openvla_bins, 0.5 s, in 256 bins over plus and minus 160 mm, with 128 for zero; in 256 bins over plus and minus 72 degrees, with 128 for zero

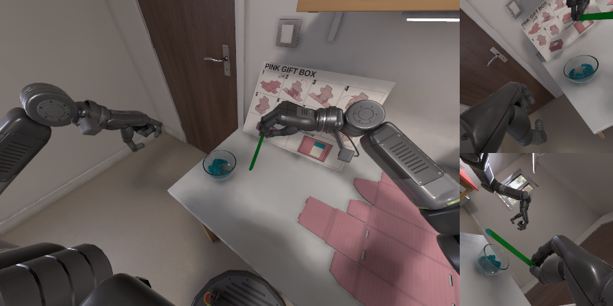R 103 -62 458, -56 27 79, -78 -48 -39, 0, tips 15 40 123, 22 51 125, 7 50 125, -10 43 56, -22 42 51. L -253 -33 490, 12 63 77, -62 65 -44, 22, tips 16 -21 107, 16 -73 108, 6 -44 74, -10 -40 66, -22 -39 59. Base. Head 24 38. Camera 1270, -6 -68 -73

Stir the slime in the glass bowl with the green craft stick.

80 110 137 153 175 117 0 128 128 128 128 128 128 128 128 128 128 128 128 128 128 128 128 128 128 128 128 128 58 128 128 128 128 128 128 128 128 128 128 128 128 128 128 128 128 128 128 128 128
